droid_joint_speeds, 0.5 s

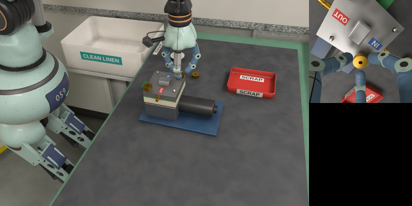R joints 2 24 99 0 48 -93, 490 -16 145, 1 0 -100, -3 100 0, 29, tips 0 -23 146, 19 11 146, -19 12 146. Torso joints 258. Base. Camera 595 -674 603, -21 73 -66, 97 23 -6

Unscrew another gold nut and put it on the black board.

[0.00, 0.00, -0.01, 0.01, 0.01, 2.08, 0.79, 0.000, 0.000, 0.000, 0.002, 0.001, 0.000, 0.000, 0.000, 0.000, 0.000, 0.000, 0.000, 0.000]
